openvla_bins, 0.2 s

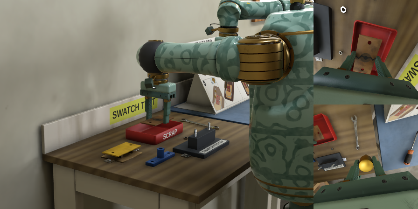R 242 -117 1824, -2 97 24, 55 -19 81, 37. L 3 45 1725, -2 97 24, -83 -14 53, 57. Base. Camera 1387, 1 -97 -24

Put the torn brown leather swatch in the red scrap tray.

128 128 128 128 128 128 74 127 128 129 128 128 128 124 128 128 128
